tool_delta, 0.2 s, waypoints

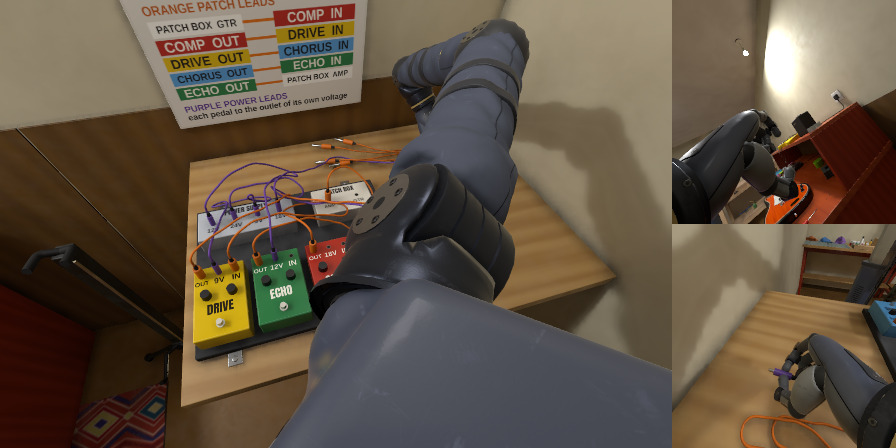R 304 486 627, 53 84 10, 19 0 -98, 0, tips 17 36 106, 19 55 108, 6 45 62, -10 42 56, -22 42 51. L -546 310 -145, -79 50 35, 46 86 -20, 33, tips 15 -13 110, 15 -80 110, 7 -43 74, -10 -40 66, -21 -39 60. Base. Head -66 52. Camera 539, 0 79 61, 100 0 0

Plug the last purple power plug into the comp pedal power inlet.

R500500501500500500500t501509495i502491494m500500501r499501499l501499500 L500500500500500500501t500500500i499499500m500500500r500500499l500500500 B500500500
